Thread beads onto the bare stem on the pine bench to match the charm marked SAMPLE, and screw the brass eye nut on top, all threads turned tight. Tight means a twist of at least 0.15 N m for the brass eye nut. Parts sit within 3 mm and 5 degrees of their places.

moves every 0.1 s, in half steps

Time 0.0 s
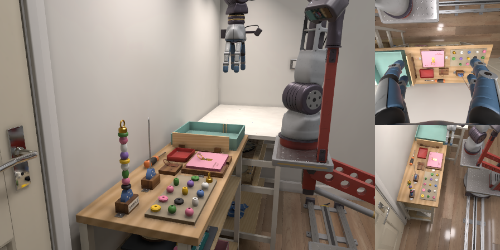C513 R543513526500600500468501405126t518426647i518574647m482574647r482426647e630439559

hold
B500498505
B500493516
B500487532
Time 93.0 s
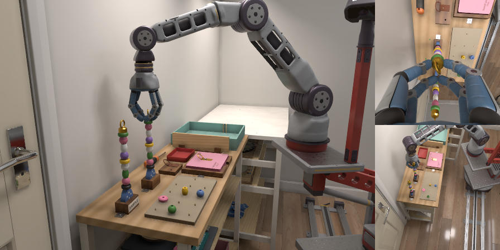C513 R465551494500600500595500469019t518483646i518518646m482507643r482493643e552469524

R487500512500610500500
R489500515500614500500
R492500515500616500500
R495500515500616500500
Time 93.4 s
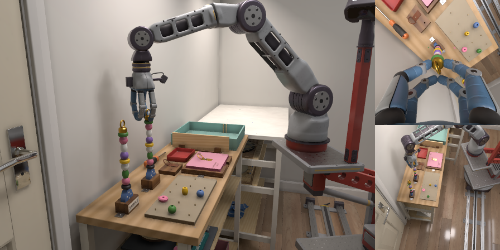C513 R462552496500600500550500413019t518483647i518518646m482507643r482493643e550470525

R499500517499614499500
R502500517499614499500
R505500517500616500500
R510500515500616500500
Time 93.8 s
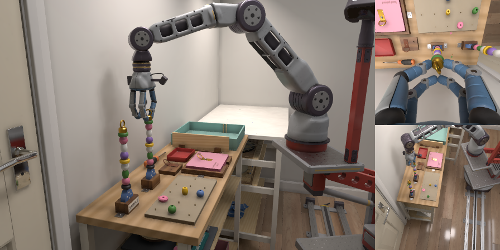C513 R462552500500600500457500410019t518483647i518518646m482507643r482493643e551469526

R513500512500616500500
R514500509500614500500
R517500507500614500500
R518500502500616500500
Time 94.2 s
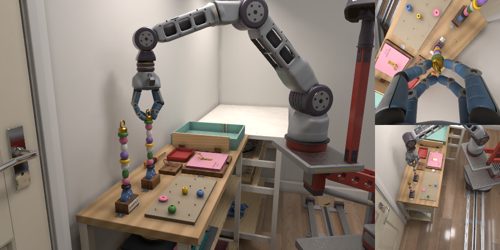C513 R465552502500600500407500463019t518483647i518518646m482507643r482493643e554466528

R517500498499616499500
R517500495499614499500
R516500491500614500500
R513500488500616500500
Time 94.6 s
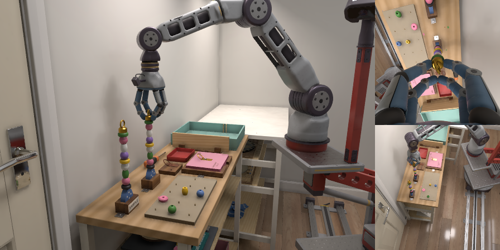C513 R469552501500600500416500555019t518483647i518518646m482507643r482493643e556464528

R511500485500616500500
R508500485500614500500
R504500483500614500500
R498500483500616500500
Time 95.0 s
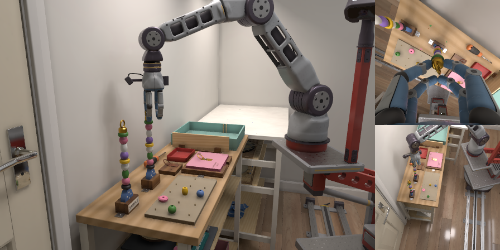C513 R471552498500600500486500599019t518483647i518518646m482507643r482493643e557463526

R497500481500616500500
R493500483500616500500
R490500485499614499500
R488500489499606499500
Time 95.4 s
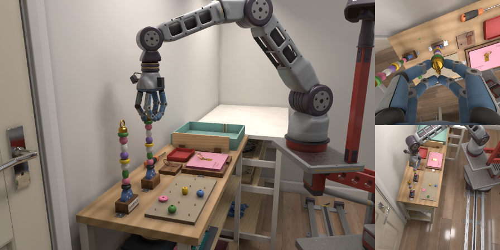C513 R470552495500600500566500575019t518483647i518518646m482507643r482493643e556465524

R492500494500568500500
hold
R499500501500504500500
hold
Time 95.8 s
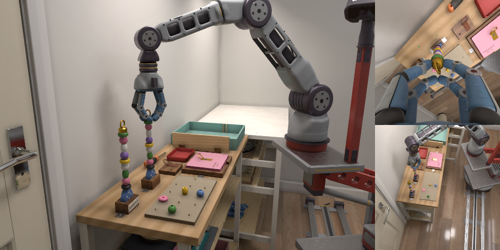C513 R468552494500600500585500552019t518483647i518518646m482507643r482493643e555466524

hold
Ri500490497
Rt500503499i500496499m500499500r500501500
Rt500499500i500501500m500501500r500499500
hold
Rt500499500m500501500r500499500
Rt500499500i500501500m500502500r500498500
Rt500498500i500502500m500503500r500497500
Rt500495500i500506500m500508501r500492501
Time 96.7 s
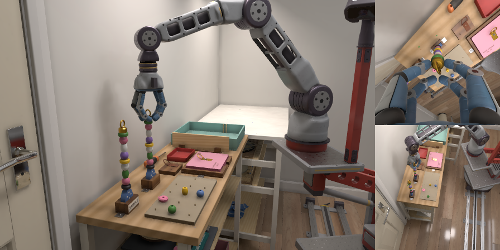C513 R468552494500600500585500552025t518480647i518521646m482510643r482490643e555466524

Rt500494500i500507500m500512502r500487502
Rm500512503r500488503
Ri500502500m500509502r500491502
Ri500499500r500495501
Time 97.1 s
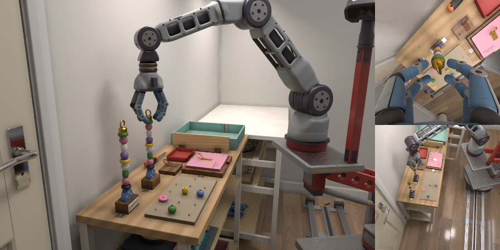C513 R468552494500600500585500552036t518475647i518527646m482522646r482478646e555466524

hold
R505500503500466500500m500502500
R511500506500420500500
R512500511501394501500
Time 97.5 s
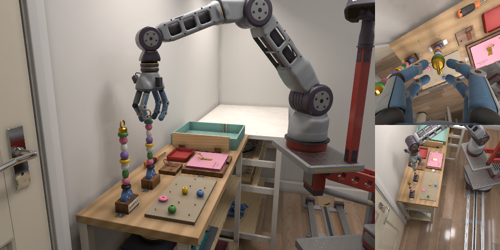C513 R470552495500600500560500580034t518475647i518525646m482525646r482476646e556465524

R510500515501386501500
R506498519500384500500
R503500519500384500500
R499500517500386500500
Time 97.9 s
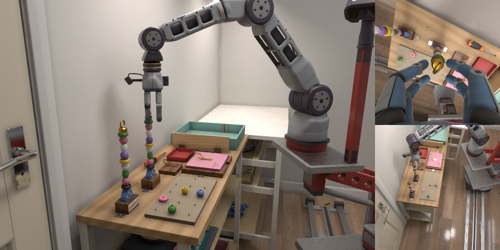C513 R471552499500600500478500598034t518475647i518525646m482525646r482476646e557463526

R495500515500386500500
R491502516500384500500
R488500513500384500500
R485500510500386500500
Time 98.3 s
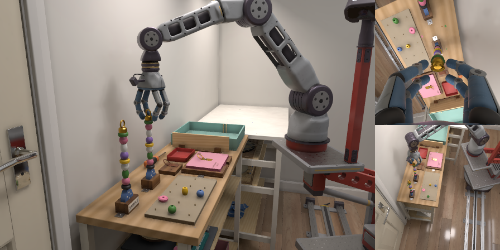C513 R469552502500600500412500548034t518475647i518525646m482525646r482476646e556464528

R485500508500386500500
R484500503500384500500
R482500500501384501500
R483500496501386501500
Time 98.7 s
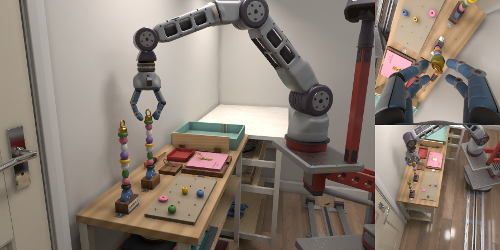C513 R466552502500600500403500475034t518475647i518525646m482525646r482476646e554466528

R485500492500386500500
R485500489500384500500
R488500487500384500500
R492500485500386500500
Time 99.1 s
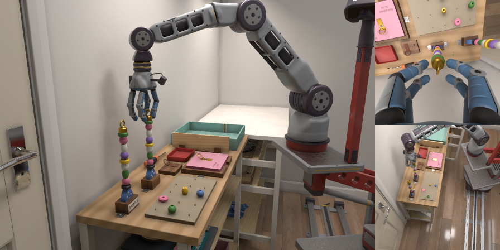C513 R463552500500600500455500411034t518475647i518525646m482525646r482476646e551469526

R495502483500386500500
R498500483500384500500
R502500482501384501500
R505500485501386501500
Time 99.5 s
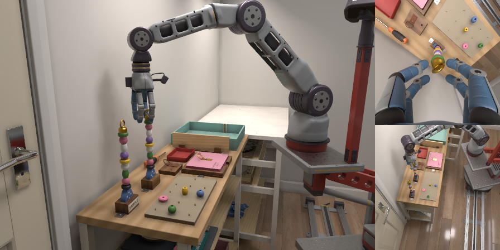C513 R462552497500600500538500408034t518475647i518525646m482525646r482476646e550470525

R509500484500386500500
R512500487500386500500
R515498490500386500500t500501499
R512498495500418500500t500505499i500496500m500497500r500503500
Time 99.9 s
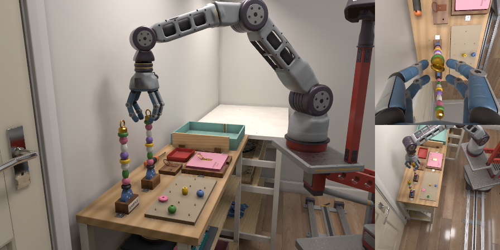C513 R465552494500600500595500468034t518475647i518525646m482525646r482476646e552469523

R504500499500464500500t500508500i500493500m500493500r500507500
Rt500510500i500490500m500490500r500510500
R500502500t500506500r500507500
Rt500502499i500495499m500496499r500504499
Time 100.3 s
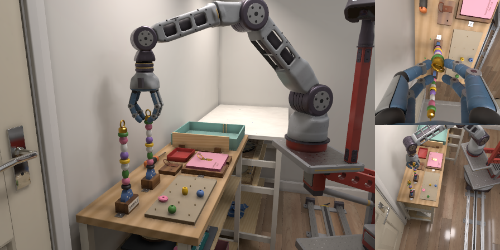C513 R465552494500600500599500483020t518483647i518519647m482516646r482484646e552468523

Rt500505497i500490496m500494497r500507497
Rt500507497i500488495m500493497r500508496
R500500500500502500500t500509497i500488496m500492497r500508497
R494500502500534500500
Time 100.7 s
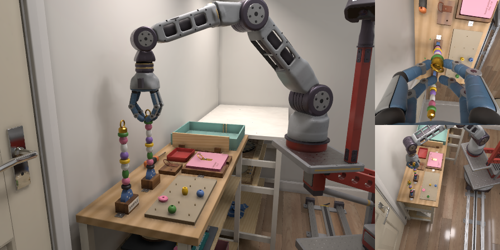C513 R465552494500600500598500480019t518483646i518518646m482508643r482492643e552468523

R488500505500580500500m500498499
R485500510499608499500i500488496
R488500513499614499500
R489500515500614500500
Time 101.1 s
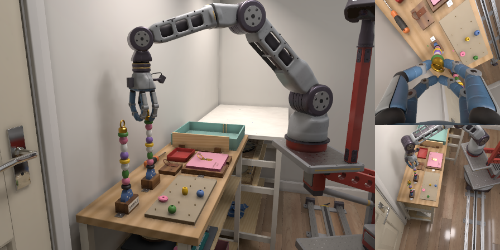C513 R463552496501600500556499417019t518484646i518518646m482508643r482493643e550470524

R495500515500614500500
R498500518500616500500
R500500518500616500500
R505500517500616500500
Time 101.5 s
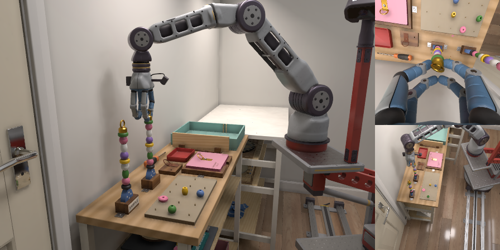C513 R462552500500600500473500404019t518484646i518518646m482508643r482493643e550469526

R509500516500614500500
R512500513500614500500
R514500509500616500500
R517500507499616499500
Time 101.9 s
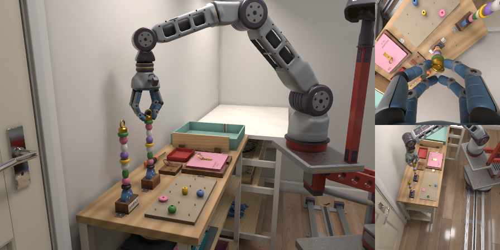C513 R465552502500600500410500457019t518484646i518518646m482508643r482493643e553467527

R517500504499614499500
R518500500500614500500
R517500495500616500500
R517500493500616500500
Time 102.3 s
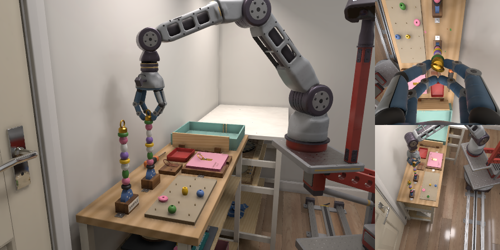C513 R468552502500600500408500540019t518484646i518518646m482508643r482493643e556464528

R515500490500616500500
R512500487499614499500
R508500485499614499500
R504500483500616500500
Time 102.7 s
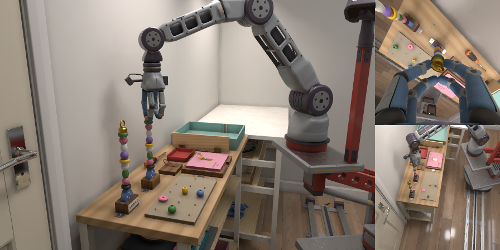C513 R471552499500600500470500595019t518484646i518518646m482508643r482493643e557463527

R500500482500616500500
R497500481500614500500
R495500483499614499500
R491500484499616499500
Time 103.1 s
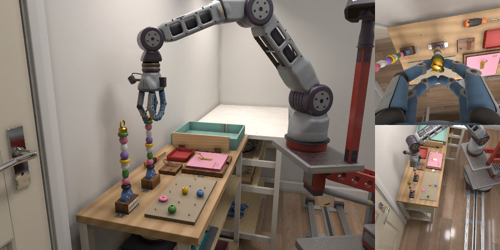C513 R470552495500600500552500585019t518484646i518518646m482508643r482493643e557464525

R488502489500614500500
R491500492500582500500
R496500498500536500500
hold
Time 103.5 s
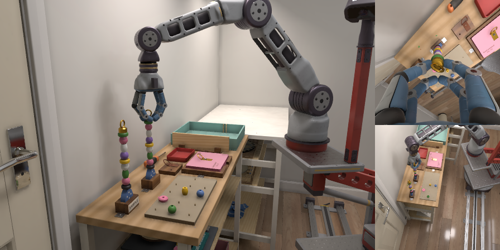C513 R469552494500600500586500552019t518484646i518518646m482508643r482493643e555466524

hold
Rt501507498i500489496m500499500
Rt500503499i500495498
Rt499500500i500500501m500501500r500499500
Rt500499500i500501500
Rr500499500
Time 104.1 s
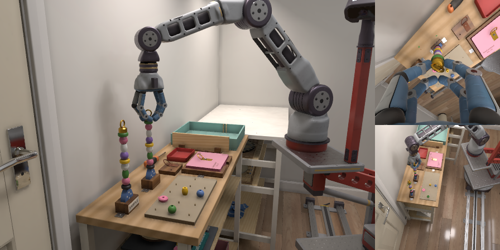C513 R469552494500600500585500552022t518482647i518520647m482509643r482493643e555466524

Rt500499500i500501499m500502500r500498500
Rt500498499i500502499m500503500r500497500
Rt500494500i500506500m500508501r500492501
Rt500494500m500511503r500488503
Ri500503500m500511503r500488503
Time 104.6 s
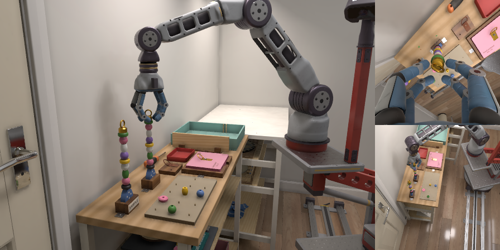C513 R469552494500600500585500552033t518476646i518525646m482518645r482483644e555466524

Rt501498500i500501500m500508502r500491502
Rm500505501r500494501
Rm500503501
R504500502500466500500r500498501
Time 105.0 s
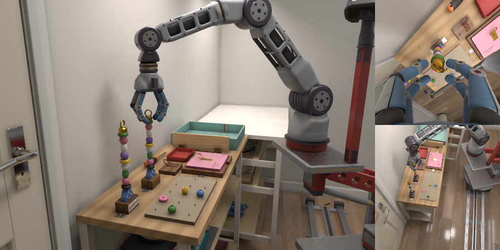C513 R469552494500600500584500555034t519475646i518525646m482524646r482476646e555466524

R509500508500420500500
R511500512500394500500
R510500515500386500500
R506500516500384500500
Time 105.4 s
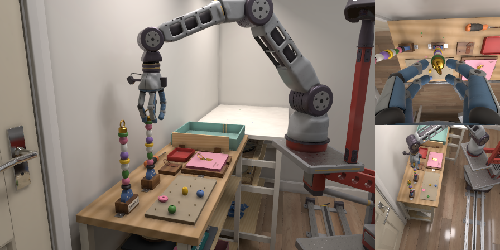C513 R471552497500600500521500598034t519475646i518525646m482524646r482475647e557464525

R502500517500384500500
R499500517500386500500
R496500517501386501500
R492500515501384501500
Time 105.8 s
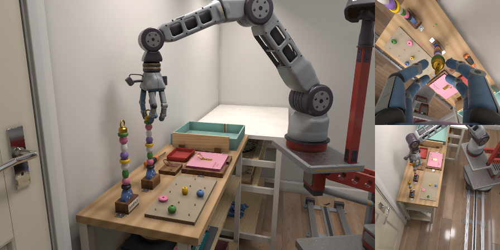C513 R470552500500600500440500580034t519475646i518525646m482524646r482475647e557463527

R488500513500384500500
R487500512500386500500
R485500508500386500500
R484500503500384500500
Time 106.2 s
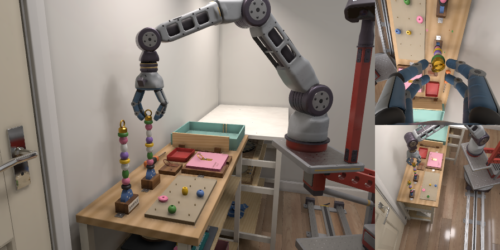C513 R467552502500600500400500507034t519475646i518525646m482524646r482475647e555465528

R482502500500384500500
R482500498500386500500
R483500493500386500500
R485500489500384500500
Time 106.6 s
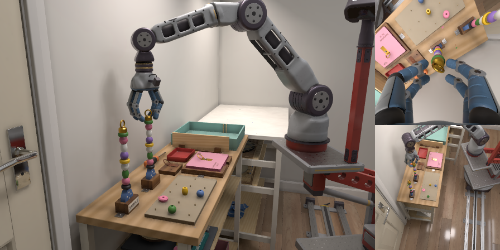C513 R464552501500600500429500429034t519475646i518525646m482524646r482475647e552468527

R488500487501384501500
R491500484501386501500
R495500483500386500500
R500500482500384500500
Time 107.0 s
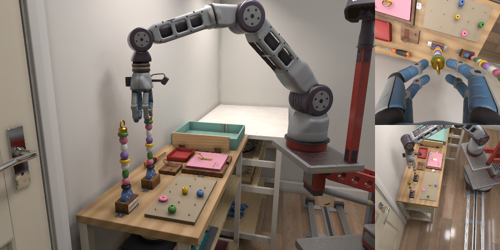C513 R462552498500600500507500400034t519475646i518525646m482524646r482475647e550470525

R502500482500384500500
R507500483500386500500
R509500486500386500500
R512498487499384501500
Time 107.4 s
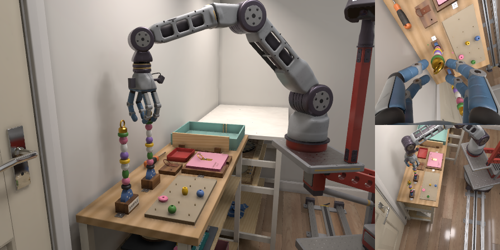C513 R464552495500600500580500440034t519475646i518525646m482524646r482475647e551470524

R515500490500386500500
R512500495501420501500t500503500i500496500m500496500r500504500
R504500499500466500500t500507500i500493500m500493500r500508500
R500500500500492500500t500510500i500490500m500490500r500510500
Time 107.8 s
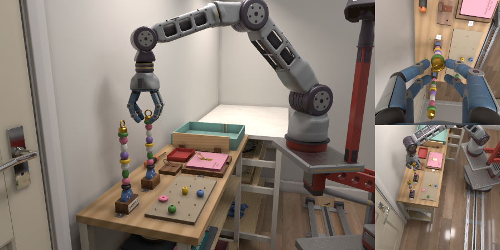C513 R465552494500600500599500483028t519478646i518522646m482521647r482478647e552468523

Rt500505500i500495500m500496500r500504500
Rt500503499i500494498m500494498r500506498
Rt500505497i500489496m500491496r500509496
Rt500507497m500491496r500509496
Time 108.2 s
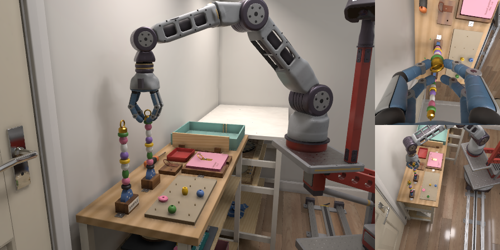C513 R465552494500600500599500483020t519482646i518518646m482513645r482487645e552468523

R500500500500502500500t500508497i500488496m500492497r500508497
R496500501500534500500i500489496m500496499r500504499
R488500505500580500500
R485500510500608500500
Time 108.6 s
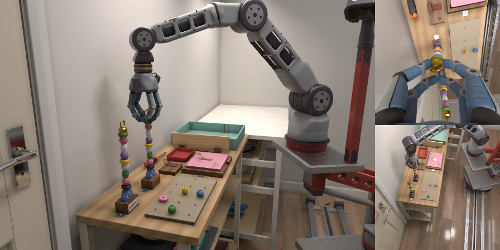C513 R464552494500600500585500447019t519483646i518517646m482507643r482493643e552469524

R488500513499614499500
R492500515499614499500
R493500517500614500500
R498500518500616500500
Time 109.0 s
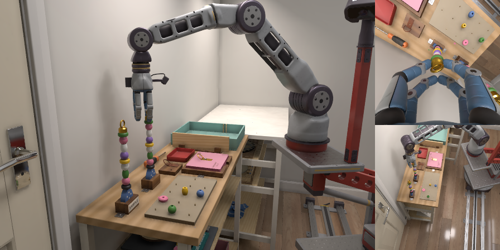C513 R462552498500600500516500401019t519483646i518517646m482507643r482493643e550470525

R500500518500616500500
R505500517500614500500
R509500513500614500500
R512500513500616500500
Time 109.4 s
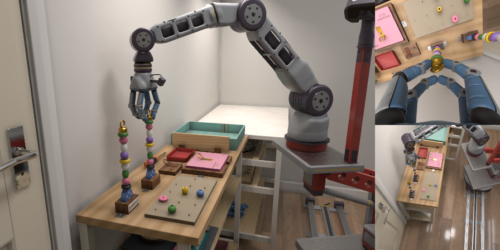C513 R463552501500600500436500423019t519483646i518517646m482507643r482493643e551468527

R515500511499616499500
R517500507499614499500
R517500504500614500500
R517500501500616500500
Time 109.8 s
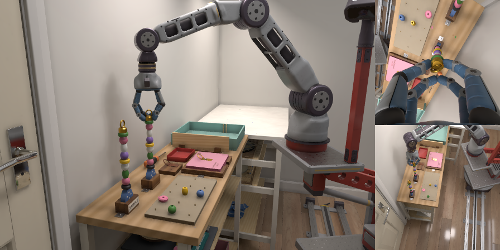C513 R467552503500600500400500498019t519483646i518517646m482507643r482493643e554466528

R517500495500616500500
R516500491500614500500
R515500490499614499500
R512500487499616499500
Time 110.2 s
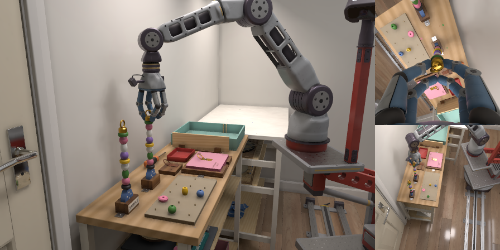C513 R470552501500600500433500574019t519483646i518517646m482507643r482493643e557463528

R508500485500616500500
R504500483500614500500
R501500483499614499500
R497500481499616499500
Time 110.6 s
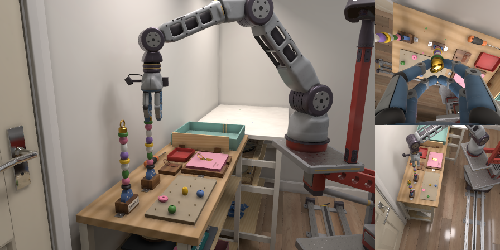C513 R471552497500600500511500599019t519483646i518517646m482507643r482493643e557464526

R495500483500616500500
R491500484500616500500
R488500487500614500500
R489500494500580500500
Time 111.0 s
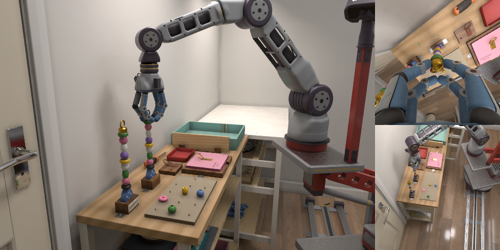C513 R469552494500600500581500559019t519483646i518517646m482507643r482493643e555465524

R496500498500536500500
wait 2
Rt500507498i500490497
Rt500503499i500496499m500499500r500501500
Rt500499500i500501500m500501500r500499500
hold
Rt500499500m500501500r500499500
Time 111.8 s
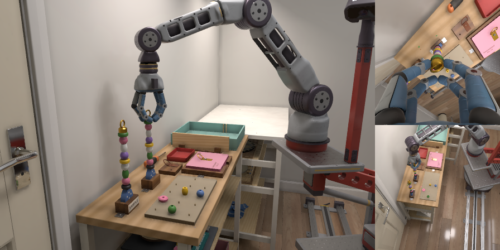C513 R469552494500600500585500552023t519481646i518519646m482508643r482492643e555466524

Rt500499500i500501500m500501500r500499500
Rt500498500i500502500m500503500r500497500
Rt500495500i500506500m500508501r500492501
Rt500495500m500513502r500487502
Rm500512503r500488503
Rm500509502r500491502
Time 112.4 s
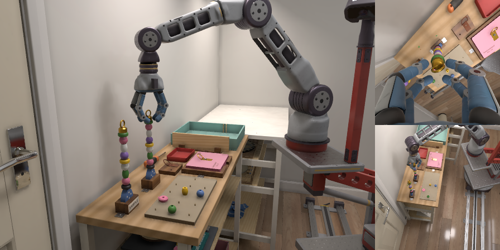C513 R469552494500600500585500552033t519475646i518524646m482519645r482481645e555466524

Rr500495501
R500500500500498500500m500503501r500497501
R504500502500468500500
R508500506500428500500
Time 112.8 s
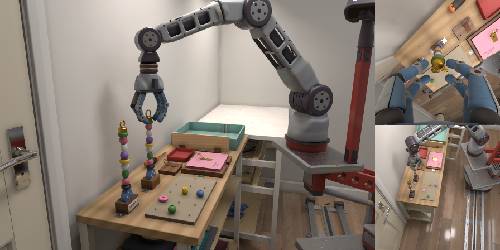C513 R469552494500600500580500560034t519475646i518525646m482524646r482476647e555466524

R511500512500402500500
R509500513500396500500
R508498515500396500500
R503500516500396500500
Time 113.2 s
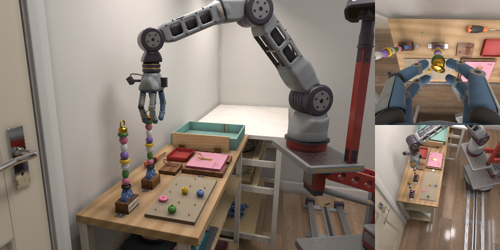C513 R471552497500600500518500598034t519475646i518525646m482525647r482475647e557464526

R501500516500394500500
R498500515500394500500
R495498515500396500500
R492500515500396500500
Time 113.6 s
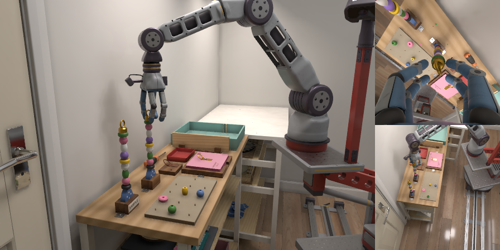C513 R470552500501600500444500583034t519475646i518525646m482525647r482475647e557463527

R489500512501394501500
R487500509501396501500m500499500r500501500
R490500504500426500500t500503500i500496500m500496500r500505500
R494502502499468499500t500507500i500493500m500492500r500508500
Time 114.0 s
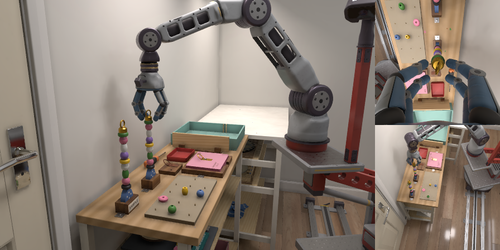C513 R468552502500600500404500527033t519476646i518524646m482523647r482477647e555465528

Rt500510500i500490500m500490500r500510500
R500500500t500510500i500490500m500495500r500505500
Rt500501500i500499500m500495500r500506500
Rt500502499i500496498m500497499r500503499
